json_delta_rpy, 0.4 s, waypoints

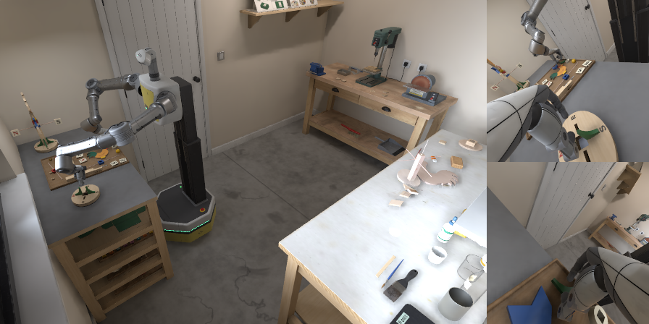R 393 -325 885, 0 0 -100, -96 -27 0, 12, tips 16 31 122, 18 71 124, 7 47 80, -11 43 71. L 677 201 979, -1 1 -100, 38 93 0, 16, tips 16 -28 122, 17 -73 124, 7 -47 80, -11 -43 71. Base. Camera 750 1804 2081, -50 -63 -59, -78 62 0

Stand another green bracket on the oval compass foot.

{"right": {"position": {"x": -0.7, "y": 0.1, "z": -13.3}, "rotation": {"roll": 0.0, "pitch": -0.2, "yaw": 0.0}, "thumb": {"thumb_x": -0.2, "thumb_y": -0.2, "thumb_z": 0.1}, "index": {"index_x": -0.1, "index_y": -0.2, "index_z": -0.4}, "middle": {"middle_x": 0.0, "middle_y": 0.1, "middle_z": 0.2}, "ring": {"ring_x": 0.0, "ring_y": 0.1, "ring_z": -0.5}}, "left": {"position": {"x": -0.3, "y": 0.0, "z": 0.1}, "thumb": {"thumb_x": -0.2, "thumb_y": -0.4, "thumb_z": 0.0}, "index": {"index_x": -0.2, "index_y": 0.0, "index_z": -0.1}, "middle": {"middle_x": 0.0, "middle_y": 0.1, "middle_z": 0.0}, "ring": {"ring_x": 0.0, "ring_y": -0.2, "ring_z": -0.3}}, "base": {"forward": 0.1, "left": 0.0, "turn_left": 0.0}}
